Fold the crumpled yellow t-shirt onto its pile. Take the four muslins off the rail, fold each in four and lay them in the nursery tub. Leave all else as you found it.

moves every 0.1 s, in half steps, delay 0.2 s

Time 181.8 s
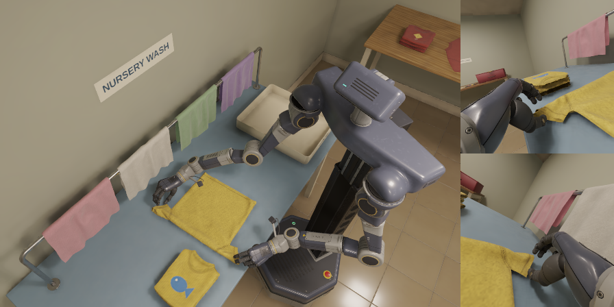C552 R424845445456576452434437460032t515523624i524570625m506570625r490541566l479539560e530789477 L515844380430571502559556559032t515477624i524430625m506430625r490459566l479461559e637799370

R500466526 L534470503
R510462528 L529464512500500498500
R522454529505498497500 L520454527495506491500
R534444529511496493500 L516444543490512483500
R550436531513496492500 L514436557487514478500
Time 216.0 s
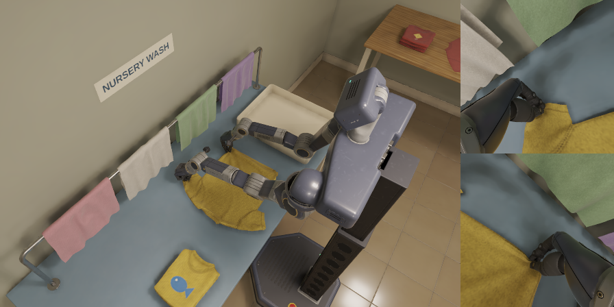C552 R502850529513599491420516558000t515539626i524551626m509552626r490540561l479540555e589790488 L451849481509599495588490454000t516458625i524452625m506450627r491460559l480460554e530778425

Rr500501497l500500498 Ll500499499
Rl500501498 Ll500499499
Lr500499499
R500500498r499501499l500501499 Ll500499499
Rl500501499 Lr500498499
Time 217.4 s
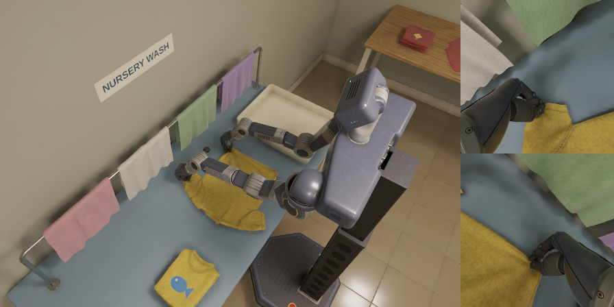C552 R502850529513599491420515558000t515539626i524551626m509552626r490543556l478542551e589790488 L451849481509599495588490454000t516458625i524452625m506450627r490457556l478458551e530778425

R511472491505500507500 L522446485503502506500
R514472490505500507500 L525448481503502506500
R518474488505500509500 L529452478505500509500
R518476486507500511500 L532456476507500509500
R518480484509500511500 L536462475507502509500
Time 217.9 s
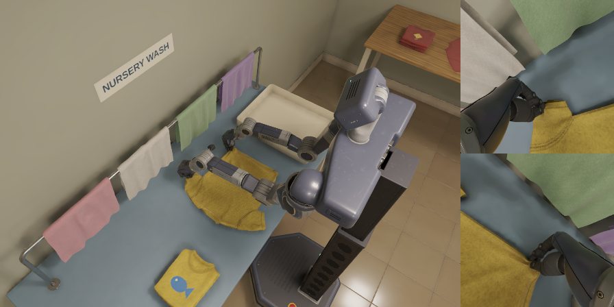C552 R505843527506600495419508558000t515539626i524551626m509552626r490543556l478542551e596793485 L456836477502600499588497453000t516458625i524452625m506450626r490457556l478458551e542786421

R520482485509500511500 L538466473507502511500
R522484485509500511500 L540470471506502513500
R523486483510500514500 L543472470506502513500
R525488481510500514500 L545478468508502513500
R525488481510500514500 L547482466508502513500
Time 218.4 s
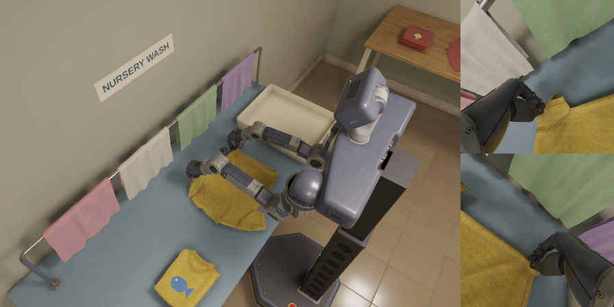C552 R510839523494600504419493558000t515539626i524551626m509552626r490543556l478542551e607798477 L466827470491599505587511451000t516458625i524452625m506450626r490457556l478458551e554794407

R525492481510500516500 L549490464508500513500
R527496482512500516500 L547494464508500513500
R527500482512500516500 L547498466508502515500
R525500479510500516500 L549504466508502515500
R525502481510500516500 L549510466508502515500
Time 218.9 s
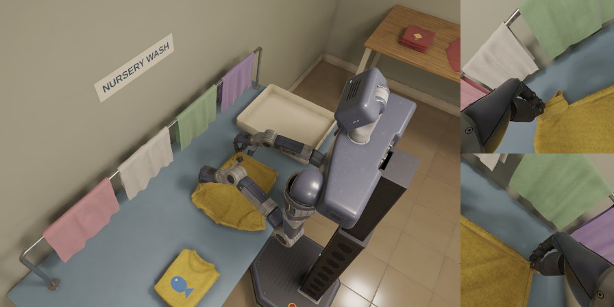C552 R516837519480597514421476557000t515539626i524551626m509551626r490543556l478542551e620799467 L479824461477596514583527452000t516458625i524452625m506450626r490457556l478458551e561799382

R525504483512500516500 L547512466508502513500
R526508485512500514500 L545520468508502513500e490480410
R525512483510500514500 L543526470508502513500
R522514485508502513500 L542532474508502513500
R520516485509500511500 L538538473507500511500
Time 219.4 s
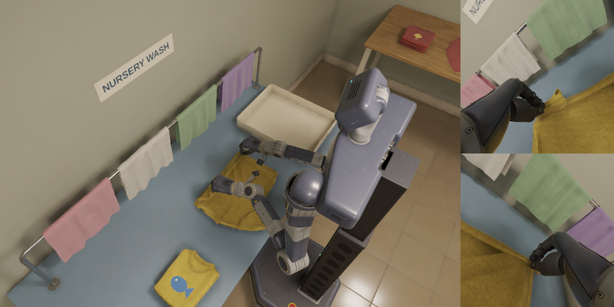C552 R522838515467591524426459553000t515539626i524551626m509551626r490543556l478542551e631798459 L491828453464591522578542453000t516458625i524452625m506450626r490457556l478458551e560795356

R520518489509500511500 L534542476507500509500
R516518490507500509500 L529544480507502509500
R515518494507500507500 L524544485505502507500
R511520493505500507500 L518544488503500505500
R503516490 L511532491502500502500
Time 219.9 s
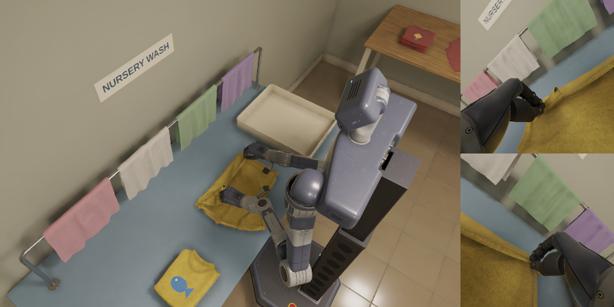C552 R527843512459586531431448550000t515539626i524551626m509551626r490543556l478542551e634796450 L499840447456586527573552455000t516458625i524452625m506451626r490457556l478458551e561791347

R501506494 L506514497
Re502502500
hold
R502498502
hold
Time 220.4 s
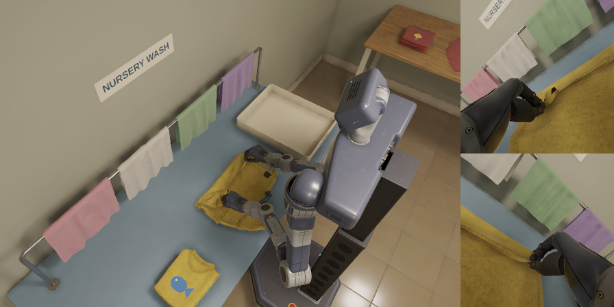C552 R527845511457585531431447550000t515539626i524551626m509551626r490543556l478542551e632795445 L501844446455585528572553455000t516458625i524452625m506451626r490457556l478458551e560791347

hold
hold
R502498500
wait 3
Rt501519493i498494497m497492495r500500501l500500501 L502498498500500502500t501485494i498505498m499507496r500500501l500500501
Rt500506497i499503499m498501498r500498504l500500503 L503498494t500498498i501495501m500496498r500501504
Rt500492499i501515501m498512499r500498508l501498506 L505500495t500512500i501486501m501486499r500503505l501502505
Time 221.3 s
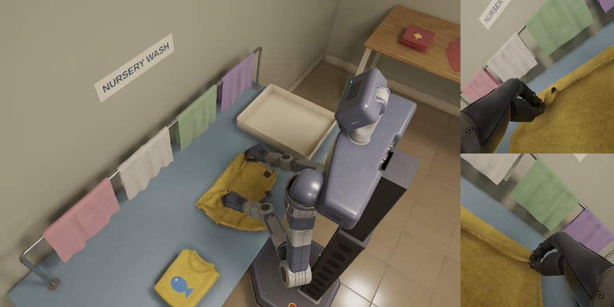C552 R527845511457585531431447550000t515539626i524551626m509551626r490543556l478542551e632795445 L501844446455585528572553455000t516458625i524452625m506451626r490457556l478458551e560791347

Rt500487499i500515500m499514499r500498508l501498506 L507500495t500516500i500487500m501484500r500501505l501503507
Rt500486500m499513500 L507498495t500515500i500485500m500486500
Rt500493500m499506501l500499502 L505498495t500507500i500491499m500494500r500500502l500500504
Ri500501500r500500501 L505500495r500500502l500500502
Rl500500501 L505500495r500500502
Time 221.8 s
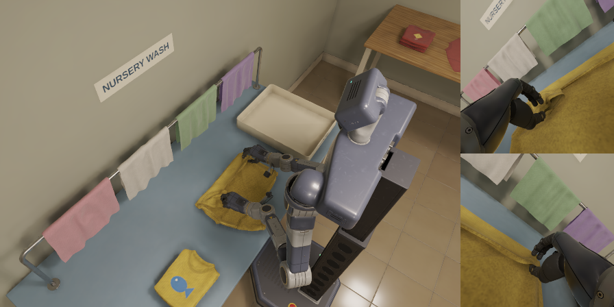C552 R527845511457585531431447550024t515528624i524567625m506567625r490540565l479540558e632795445 L502844445455585528572553455023t515472624i524435626m506433625r490459562l479461558e560791345

Rm500499500 Lr500500502
hold
Lr500500501
hold
R504498499 L502498498
R509492495 L509492495
R516486488 L516486490
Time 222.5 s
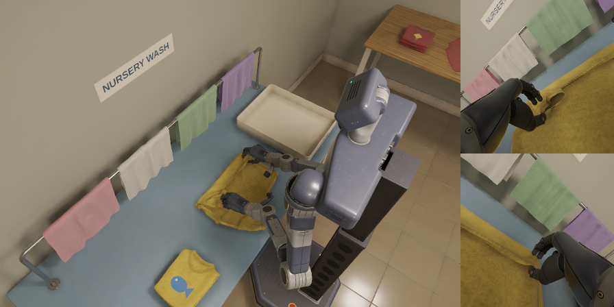C552 R527845511457585531431447550025t515527624i524567625m506567626r490540566l478539559e632795444 L502844444455585528572553455026t516473624i524433625m506433625r490459565l478461560e560790345

R525480483 L523480483
R531478480498500498500e547490511 L527476482498502498500
R531476480495500493500e560494535 L529476482495506493500
R527476480493500491500e553494538 L527474483493508489500e494480471
R527478482491500491500 L526474485491508489500
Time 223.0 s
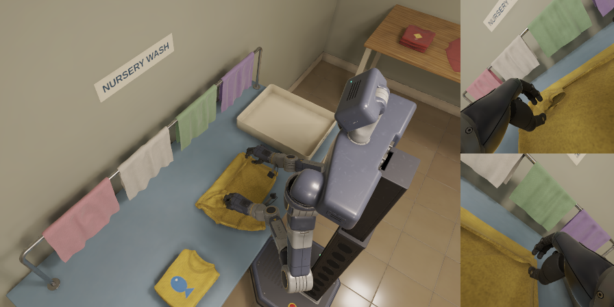C552 R533841507458586531431448550025t515527624i524567625m506567626r490540566l478539559e642793446 L507839440456586528572551454026t516473624i524433625m506433625r490459565l478461560e561786339

R534478476491500489500 L533472482490512486500
R547474464488500482500 L548466474486516482500
R557474455486500482500 L559468468485516480500
R557486455490500484500 L562484464486516484500e479460461
R552498461492500487500 L562500462489516488500e479460463
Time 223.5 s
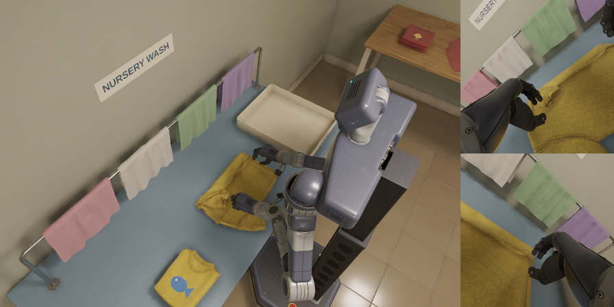C552 R543834499469593522425462554025t515527624i524567625m506567626r490540566l478539559e655788450 L518832434472593522572536441026t516473624i524433625m506433625r490459565l478461560e558778329

R548506462491500489500 L562512462491516491500
R548514462491500491500 L560522462491516491500
R547522464491500491500 L562534460491516491500
R539522469493500491500 L553534465491514493500
R520512485 L529518482495508495500e491488493
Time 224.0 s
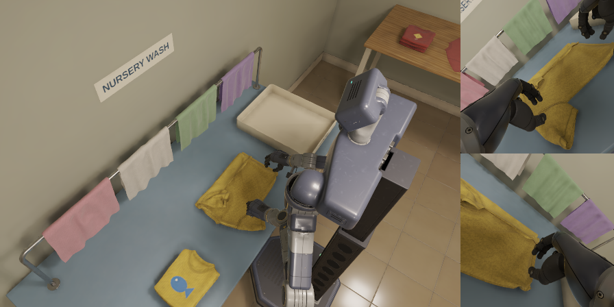C552 R558836488480597514422476557025t515527624i524567625m506567626r490540566l478539559e665780446 L536834424485598516565522427026t516473624i524433625m506433625r490459565l478461560e555768320

R506504497 Le490496499
L500502500
hold
hold
hold
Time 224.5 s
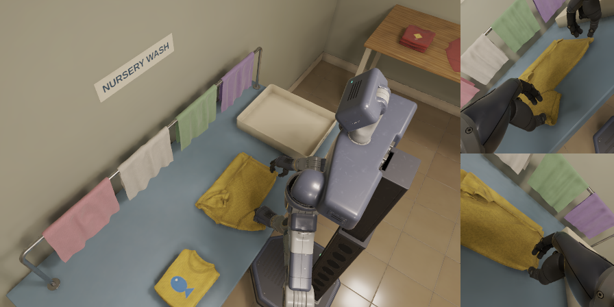C552 R562838485483598512421479558025t515527624i524567625m506567626r490540566l478539559e666778445 L541838420489598513562517423026t516473624i524433625m506433625r490459565l478461560e554766319

hold
L500500502
hold
L500500502
R500500500
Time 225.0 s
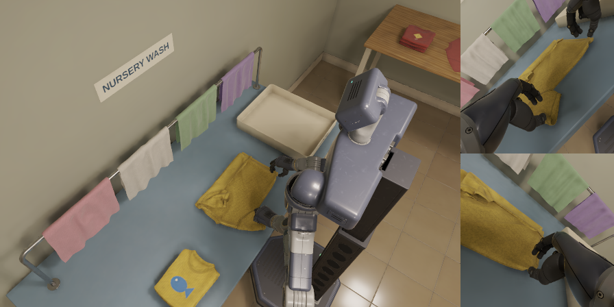C552 R562838485483598512421479557025t515527624i524567625m506567626r490540566l478539559e666778445 L541838420489598513562517424026t516473624i524433625m506433625r490459565l478461560e554767319

hold
Rt500498500i500502500m500502500 Lt499503500i500497500m500497500
Rt500493500i500507500m500507500 L500500502500492500500t499507500i500493500m500493500
R500502500 L500502502500482500500
L502502502500478500500t500504500
R502504502 L502504502500478500500
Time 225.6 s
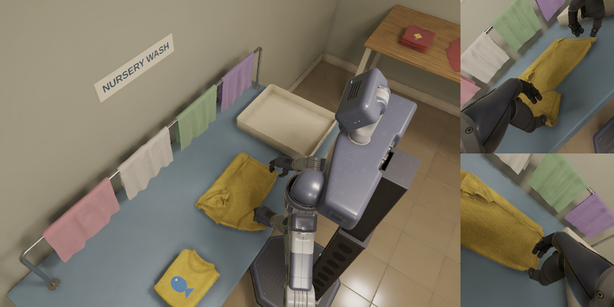C552 R562838485483598512421479557036t515521624i524573625m506572626r490540566l478539559e666779445 L541838420488598513567517428037t515479624i524427625m506427625r490459565l478461560e557768320

R500506502 L502506502500478500500
R500506500 L500506502500480500500
R500508500 L500508502500480500500
R500510500 L500510502500478500500e515522520
R500510500 L502510502500478500500
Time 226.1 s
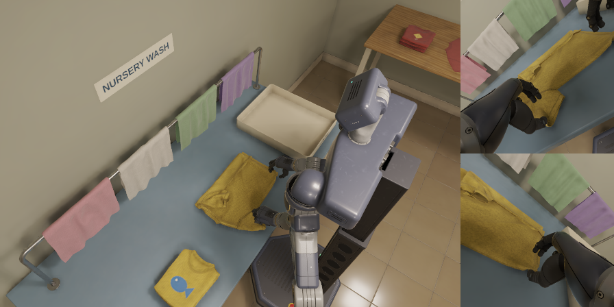C552 R562840485483598512421479557039t515520624i524574625m506574626r490540566l478539559e666779444 L541840421486598510580518443039t515480624i524426625m506426625r490459565l478461560e565773324

R500510500 L502510502500478500500
R500510500 L500512500500482500500
R500512500 L500512500500486500500
R500516500 L500516500498492500500
R502520500 L500522500498496500500
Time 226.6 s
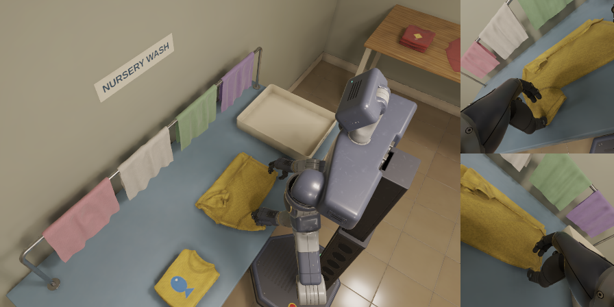C552 R562843485483598512421479557039t515520624i524574625m506574626r490540566l478539559e665780444 L541843421484598508589518459039t515480624i524426625m506426625r490459565l478461560e569778329

R500524500 L500524500
R500526502 L500524500
R500518500 L500518500
R502506500
hold
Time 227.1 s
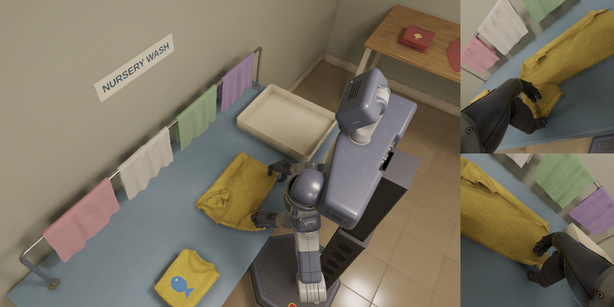C552 R561849485483598512421479558039t515520624i524574625m506574626r490540566l478539559e663781443 L541849421484598507590517460040t514480624i524426625m506426625r490459565l478461560e569780331

Rt500499500
hold
Rt500505500i500495500m500494500 Lt501494500i500504500m500505500
Rt500504500
Rt500504500i500495500m500494500 Li500504500m500505500
Rt500504500i500494500m500494500 Lt500496500i500504500m500505500
Ri500495500m500494500 Lt500496500i500504500m500505500
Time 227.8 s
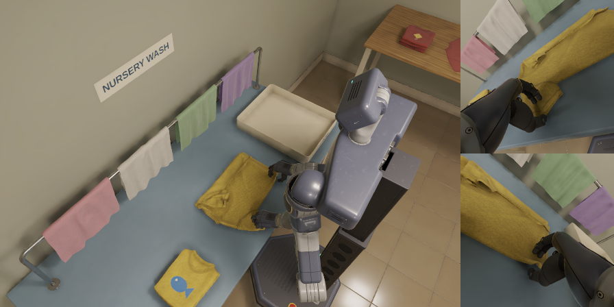C552 R562849485483598512421479558029t515524624i524569625m506568626r490540566l478539559e663781443 L541849421484599507590517460030t515475624i524430625m506431625r490459565l478461560e569780331

Rt500504500i500494500m500494499 Li500504500m500505500
Rt500504500i500494500m500494499 Lt500496500i500504500m500505500
Rt500504500i500494500m500494500 Lt500496500i500504500m500505500
R500500500t500504500i500494500 Lt500496500i500504500m500505500
Rt500504500i500494500m500495500 Lt500496500i500504500m500505500
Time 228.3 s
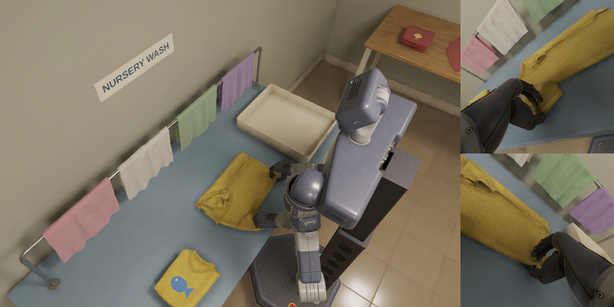C552 R562849485483598512421479558014t515530624i524560626m506558625r490540566l478539559e663781442 L541849421484599507590517460017t515469624i524436625m506439625r490459565l478461560e569780331

Rt500504500i500494500m500494500 Lt500496500i500504500m500505500
Rt500505500i499494500 Lt499496500i500504500m500505500
Rt500505500i499493499m500494500 Lt499496500i500504500m500505500
Rt500505500i500494498m500494499 Lt500495500i500505500m500505500
Rt500506500 Lt500495500i500505500m500505500
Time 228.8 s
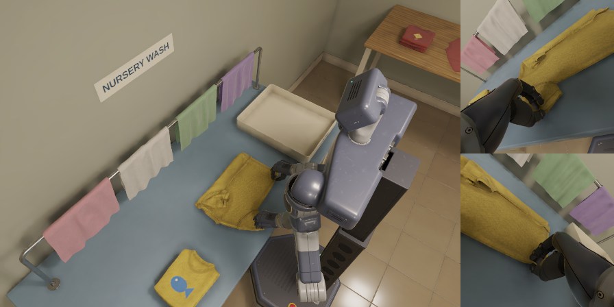C552 R562849485483598512421479558001t515536625i524551626m506551626r490540566l478539559e663781442 L541849421484598507590517460004t515464624i524442625m506446626r490459565l478461560e569780331

Rt500507499 Lt500495500i499505500m500506500
Rt500507498i499498499 Lt500494500i499505500
Rt501514495i497494498m499493496r500500498l500500498 Lt500494500i500505500
Rt502520493i496491497m499490495r500500497l501500497 Lt500493499i500505498
Rt502521492m499489494r500500497 Lt500492497i499504498m499505497
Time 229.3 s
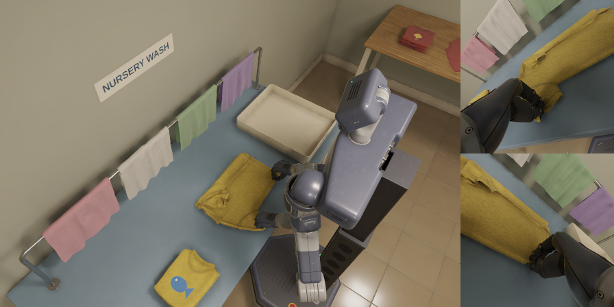C552 R562849485483598512421479558000t515537625i524549625m506549626r490540565l478539559e663781442 L541849421484598507590517460000t515458626i524449626m507451627r490459565l478461560e569780331

Rr500500497l501501497 Lt501483494i498507497m499508495r500500497l501500498
Rr500500497 Lt502477491i497509496m498510494
Rr500500497l500500498 Lt502478492r500500497l501499497
Rr500500497l500500498 L500502500i497507497r500500497
Rl500500498 Ll501500497
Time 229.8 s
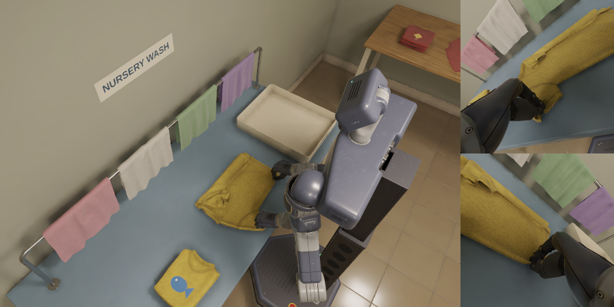C552 R562849485483598512421479558000t515537625i523548625m507548626r490540560l479540555e663781442 L541849421484598507590517460000t514456625i524454624m503454625r490459563l479461557e569780331

R500502500r500501497l500501498 Lr500500497l500500498
Ll500500498
Rl500501499 Lr500499497l500500498
Ri498491497r499501499l500501499 Ll500499498
Lr499499498l500499498
Rr500502499 L500502500
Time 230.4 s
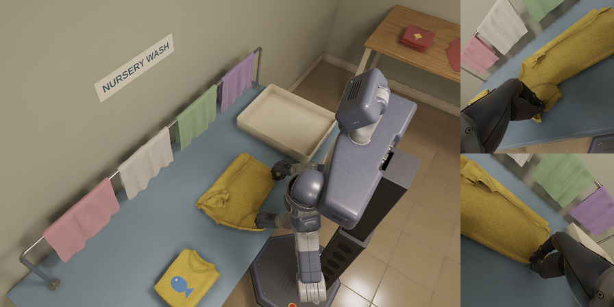C552 R562849485483598512421479557000t515537625i524548625m507548626r490541557l478541551e663781442 L541849421484598507590517460000t514456625i524453624m503454625r491459558l479460553e569780331

Lr499499499l500499499
R500502500
Lr500499499l500499499
Lr500499499
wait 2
R497488504498500498500 L493478505500502498500
R493478507497500495500 L484454510499502496500
R491474509497500494500 L480446515497502494500
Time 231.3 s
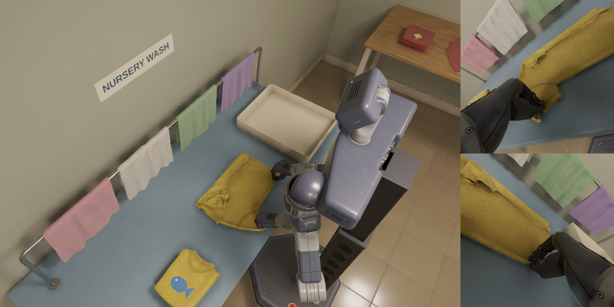C552 R561848485484598512421480558000t515538625i525548625m507548626r490543556l478542551e663781444 L540848421485599507590517460000t514456625i524453624m503454625r490457556l478458551e569780331

R488474511495500493500 L475450519495502493500
R486478510493500491500 L471454520495504493500
R484480512493500491500e481522534 L466456524495504491500t501499500i500498501m504497501e492520525
R484482514493500491500 L464460525493504489500t501501500i500496501m504495501r500501504l501501503e491528535
R482484514493500489500 L462464527493504489500t501500499r500502507l501502505e494534546
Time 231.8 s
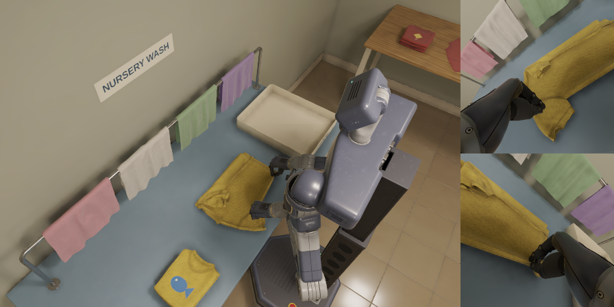C552 R558842488491599506420489559000t515538625i525548625m507548626r490543556l478542551e660785452 L533834426492600503590509457000t514457625i524453625m503453625r490457556l478458551e569783334

R480484513493500489500 L460468529493504489500i500499500r500502507l501502506
R480486513491500489500 L457472530493504489500t500498499r500501505l500501505
R480488515492500487500 L455476530493504489500t501497499i500499500m500500499
R479490517492500487500 L453478532493504489500
R479494517490500486500 L453484532492506487500t500497499i501498500r500500501
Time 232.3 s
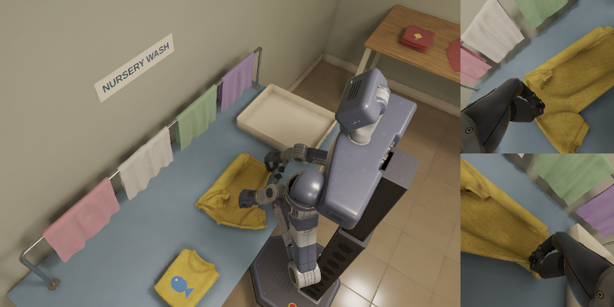C552 R553838491502600499419502559000t515538625i525548625m507548626r490543556l478542551e649792457 L522826434503600497588496453000t514459625i523452625m506450625r490460564l478461558e568793351

R479496517490500486500 L453490532492506487500t500496498m500501500
R480498515490500486500 L451494534492504487500r500500499l501500499
R480498515492500487500 L451498534492504487500t500497499r500500499
R477500517492500487500 L451500532493506489500
R478500515489500488500 L453502532493506489500
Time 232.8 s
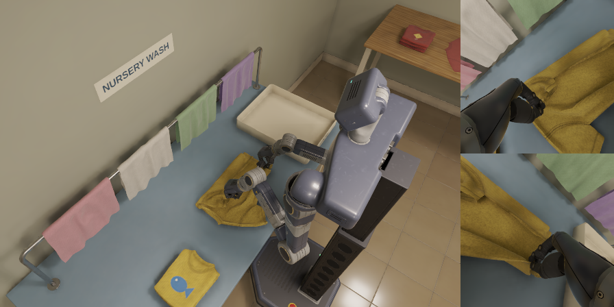C552 R547837496515598490420518558000t515538625i525548625m507548626r490543556l478542551e633798461 L509823444516598488584480450000t514459624i524452625m506450625r490460564l479461558e562799376

R480504515491500489500 L455508532494504487500
R480508515492500487500 L455516532494504487500t500497499m499500500
R482510516491500489500 L455524530493504489500i501497501
R482512514491500491500 L458528528493504491500
R484516512493500491500 L464534525495504491500
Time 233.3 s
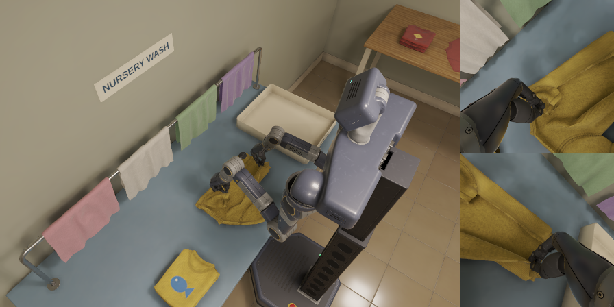C552 R542839500526595481423532555000t515538625i525548625m507548626r490543556l478542551e619799466 L496827452528594481578466448000t514459625i524452625m506450625r490460564l479461558e552798396

R486518510495500491500 L469540520495504491500t500497499i500499500
R489522507495500491500 L473546517497502494500
R491522505495500493500 L480546513499502496500t500497499
R497512504 L491528507
hold
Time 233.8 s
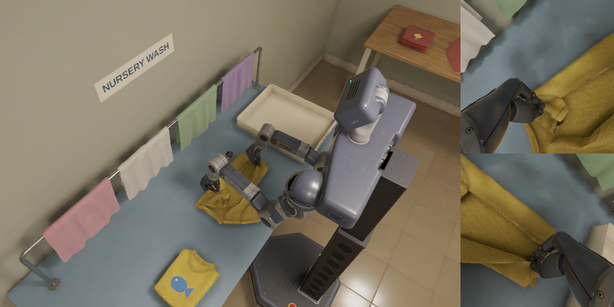C552 R538845502534591475427542553000t515538625i525548625m507548626r490543556l478542551e610799470 L487839458534591475573458447000t514459624i524452625m505450625r490460564l479461558e545794405

R502498498 L502500498500500502500r500500499
hold
hold
Lm501501500
hold
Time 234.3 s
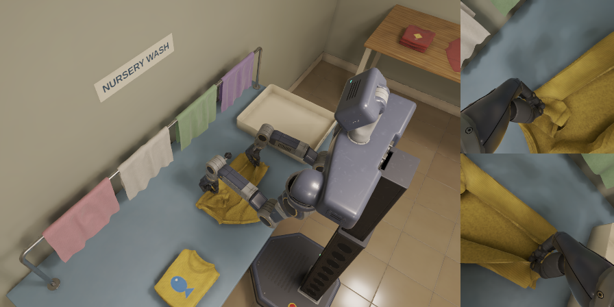C552 R538845503534591475427542553000t515538625i525548625m507548626r490543556l478542551e610799470 L487840458534591475573458447000t514459624i524452625m505450625r490460563l479461558e545794405

Lt500497499i501497501
Lt500498499m500500499
L505496497i501496501r500500501
L524474485505500507500t499503500i502491502m500495501
L551446471512500518500t499514501i503484502m500484502r500500502l500500501
L566442463517500523500t499523500i502477501m500478501r500500502l500500502
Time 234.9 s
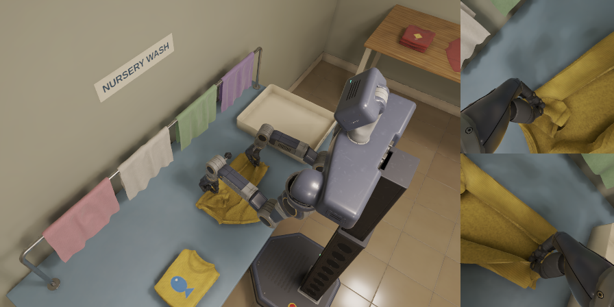C552 R538845503534591475427542553000t515538625i525548625m507548626r490543556l478542551e610799470 L488839458533591476574459447000t514459624i524450625m506450625r490460564l479461558e547795402

L572454460517500523500t500521499i501478500m500480499
L574474458513500520500t501513499i499484498
L572492460512500516500t501505500i498493498
L574502460510500514500
L576506458510500514500
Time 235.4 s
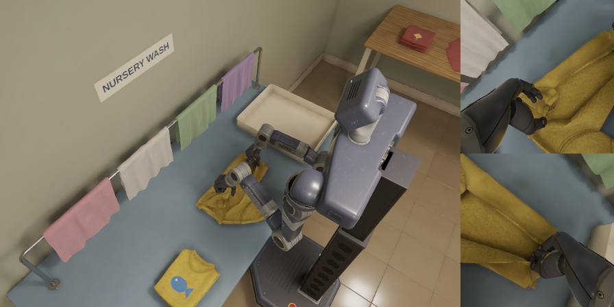C552 R538845502534591475427542553000t515538625i525548625m507548626r490543556l478542551e610799470 L505828448514598489580483443044t514483624i525424627m506424625r490460566l479461560e562799375

L579510456510500514500t500499500
L581516455511500512500t501499500e514456385
L583528455508500513500
L583536457508500513500i500501500
L556526471507500507500
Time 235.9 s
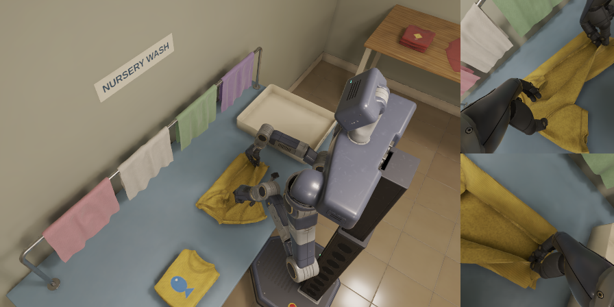C552 R538845503534591475427542553000t515538625i525548625m507548626r490543556l478542551e610799470 L526831437501600499581499442045t515483624i524423626m506424625r490460566l479461560e568789344

L524510489504500503500
hold
hold
L502512500500494500500
L506526501500488498500
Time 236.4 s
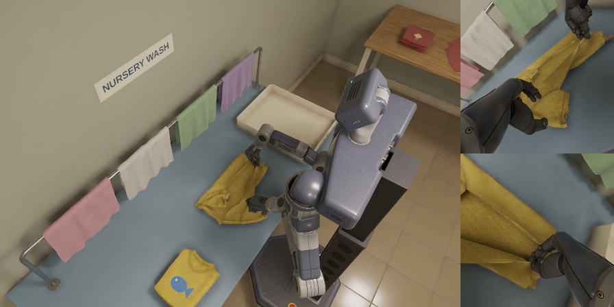C552 R538845503534591475427542553000t515538625i525548625m507548626r490543556l478542551e610799470 L536836432495600503581506442044t515483624i524424626m506424625r490460566l479461560e569784336

L508530501498486498500
L508530501498488500500
L506532501500488500500
L508532501500486500500
L508530501500486500500
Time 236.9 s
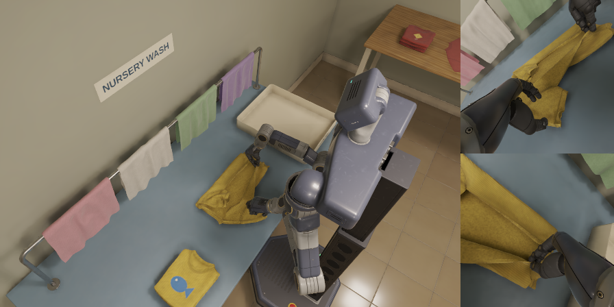C552 R538845503534591475427542553000t515538625i525548625m507548626r490543556l478542551e610799470 L537843432496600502587504450044t515483624i524424626m506424625r490460566l479461560e571786340

L506528501500488498500
L506518501500492498500
hold
hold
hold
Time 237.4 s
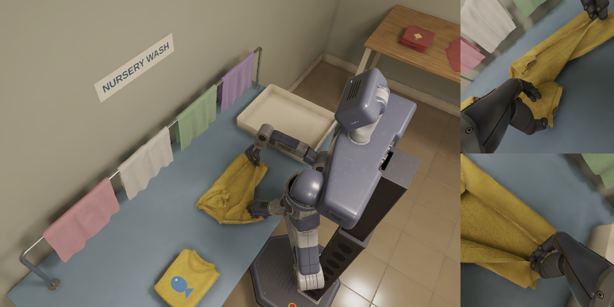C552 R538845503534591475427542553000t515538625i525548625m507548626r490543556l478542551e610799470 L538850433497600502592504460044t514483624i524424626m506424625r490460566l479461560e571788343

Lt501495500i500505500m500505500
hold
Li500506500m500505500
L500502498t500496500i500506500m500505500
Lt500496500i500506500
Lt500496500i500506500m500505500
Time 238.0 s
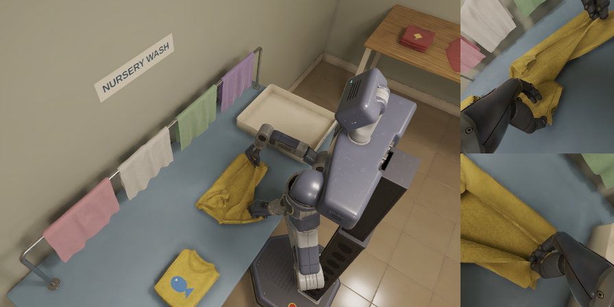C552 R538845503534591475427542553000t515538625i525548625m507548626r490543556l478542551e610799470 L538850433497600502592503460034t515479624i524430626m506429625r490460566l479461560e571788343

Lt500496500i500506500m500505500
Lt500495500i500506500m500505500
Lt500495500i500506500m500505500
Lt500495500i500506500m500505500
Lt500495500i500507500m500505500
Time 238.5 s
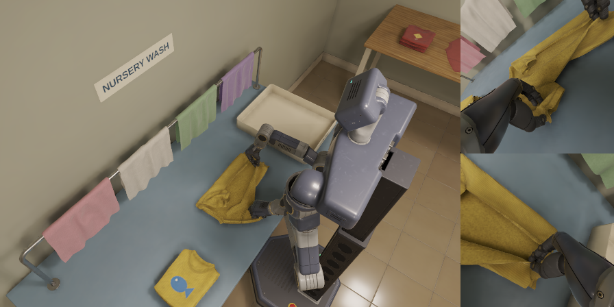C552 R538845503534591475427542553000t515538625i525548625m507548626r490543556l478542551e610799470 L538850433497600502592503460021t515474624i524440626m506437625r490460566l479461560e571788343

Lt500495500i500507499m500505500
Lt500494500i500507499m500505500
Lt500494500i499506499m500505500
Lt500494500i499505499m500505500
Lt500494500m500505500
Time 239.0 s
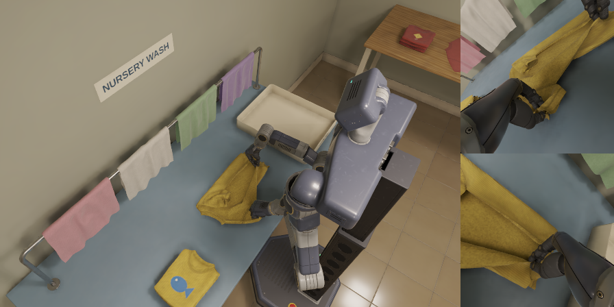C552 R538845503534591475427542553000t515538625i525548625m507548626r490543556l478542551e610799470 L538850433497600502592503460005t515467625i524449626m506445625r490460566l479461560e571788343

Lt500493499m500505499
Lt500492499m500506499
Lt501492498i499504499m500503499
Lt502485495i498507497m499506497r500500498l500500498
Lt502478492i497510496m498510495r500500497
Lr500500497l501500497
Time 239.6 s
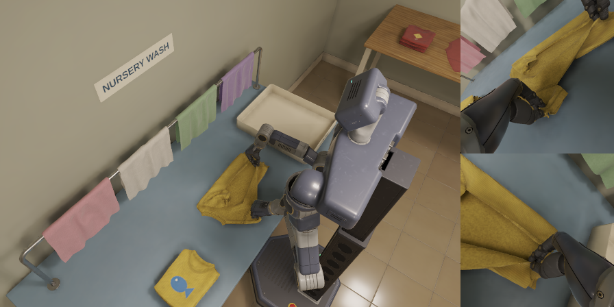C552 R538845503534591475427542553000t515538625i525548625m507548626r490543556l478542551e610799470 L538850433497600502592504460000t515463626i524452625m507449626r490460566l479461560e571788343

Li496509496m499510495r500500497
Lt503479492r500500497l501499498
Lr500500497l500500498
Lr500500497l500500498
Ll500500498
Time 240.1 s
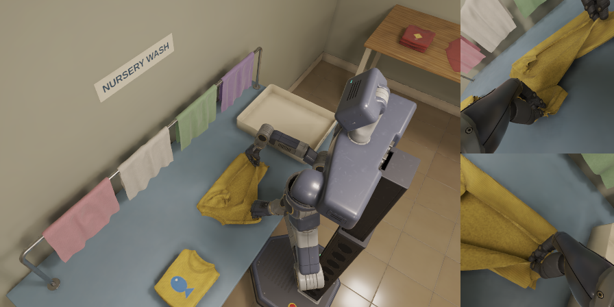C552 R538845503534591475427542553000t515538625i525548625m507548626r490543556l478542551e610799470 L538850433497600502592504460000t514462625i525453625m505450626r490460561l479460556e571788343

Lr500499497l500499498
Ll500499498
Ll500499498
Lr500499499
Ll500499499
Lr499499499
Lr499499499
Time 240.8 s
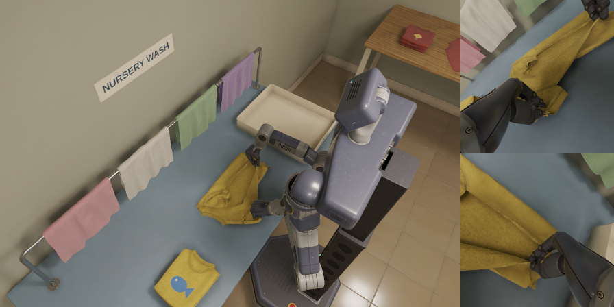C552 R538845503534591475427542553000t515538625i525548625m507548626r490543556l478542551e610799470 L538850433497600502592504460000t514462625i525453625m505450626r490457556l478458551e571788343

hold
Lr500499500
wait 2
R511488491505500507500 L502494486499506504500
R520476485509500511500 L503486476503510508500
R527474480510500514500 L506482475505510509500
R527476480510500514500 L506480475505510509500
R527482482508500513500 L503484476505510509500
R527488482508500513500 L501486478503510506500e491474466
